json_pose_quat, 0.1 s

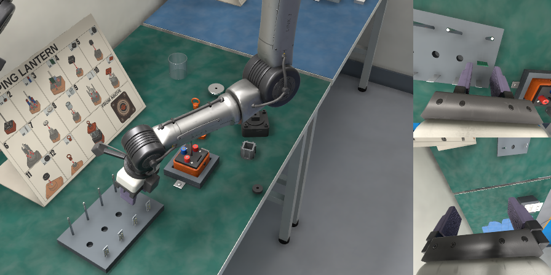R 576 -150 359, 0 0 -100, 0 100 0, 94. L 357 38 60, -2 -26 -97, -100 9 0, 37. Base. Camera 1008 584 1046, -63 -34 -70, -47 88 -1
{"right": {"position": [0.576, -0.150, 0.359], "rotation": [0.000, 0.000, 1.000, 0.000], "gripper": 0.094}, "left": {"position": [0.357, 0.038, 0.060], "rotation": [0.096, 0.668, -0.733, 0.089], "gripper": 0.037}, "base": [0.000, 0.000, 0.000]}

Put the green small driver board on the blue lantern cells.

{"left": {"position": [0.357, 0.039, 0.052], "rotation": [0.096, 0.667, -0.733, 0.089]}}
